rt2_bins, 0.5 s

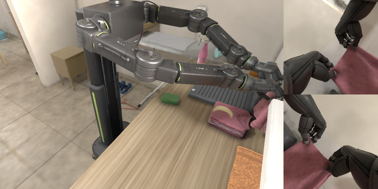R 799 -11 231, 65 11 -76, 71 29 64, 3, tips 14 34 103, 17 50 105, 3 49 105, -10 45 103, -23 46 92. L 797 90 231, 65 -10 -75, -71 29 -65, 3, tips 14 -33 104, 18 -49 107, 3 -48 105, -11 -42 102, -23 -42 92. Base. Camera 661 -698 647, -43 66 -62, 84 55 0

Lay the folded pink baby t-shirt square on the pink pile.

0 133 125 115 128 125 127 255 128 128 128 128 128 128 128 128 128 128 128 128 128 127 128 133 125 116 128 125 128 255 128 128 128 128 128 128 128 128 128 128 128 128 128 128 128 128 128 128
